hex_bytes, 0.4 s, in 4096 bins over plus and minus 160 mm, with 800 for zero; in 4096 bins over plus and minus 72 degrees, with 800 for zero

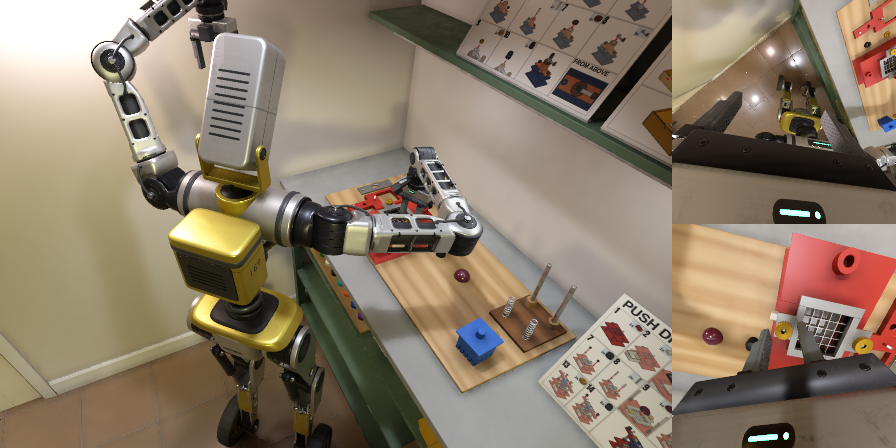R 228 837 972, -8 99 -9, -75 0 66, 36. L -306 420 1105, 0 100 0, 93 0 -36, 110. Base. Camera 987, 0 66 75, 100 0 0

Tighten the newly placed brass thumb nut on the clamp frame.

8168127E881B755610AB5800800800800800800000800800800
